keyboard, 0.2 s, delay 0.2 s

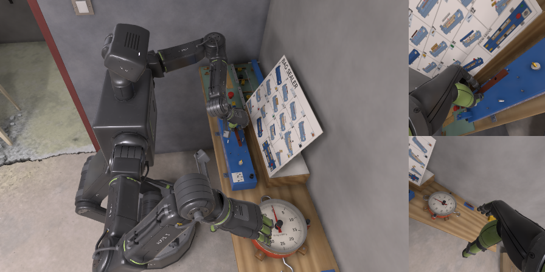R 98 667 257, 0 100 0, 100 0 5, 96, tips 15 -12 123, 21 106 124, 4 106 125, -13 107 122, -28 104 102. L 162 969 804, -5 97 26, -98 0 -20, 1, tips 15 -35 124, 17 -56 126, 7 -44 64, -10 -42 57, -22 -42 52. Base. Camera 1095, 2 79 62, 100 -3 0

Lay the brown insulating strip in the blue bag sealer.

R> w1 L> f15 s3 x1 index 0 -2 0
